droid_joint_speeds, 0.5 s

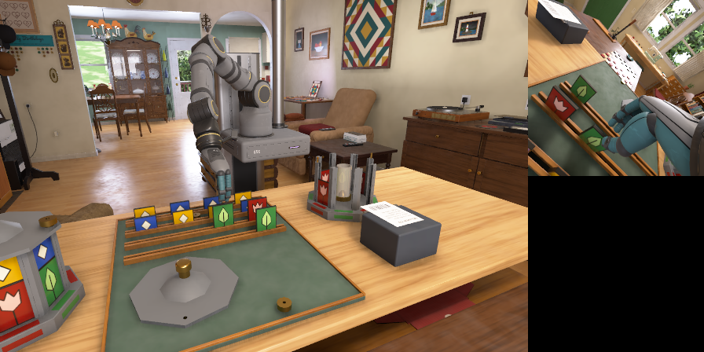R joints 68 52 41 87 -17 21 -32, 528 -276 100, 0 0 -100, 100 -3 0, 18, tips 12 24 104, 18 54 105, 3 54 105. Torso joints 582. Base. Camera 1210 -458 381, -87 37 -32, 40 92 -2

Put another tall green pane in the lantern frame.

[-0.02, 0.07, -0.03, -0.01, -0.02, -0.06, -0.02, 0.89, 0.002, 0.008, 0.000, 0.000, -0.012, 0.000, 0.000, -0.009, 0.000, 0.000, 0.000, 0.000, 0.000]
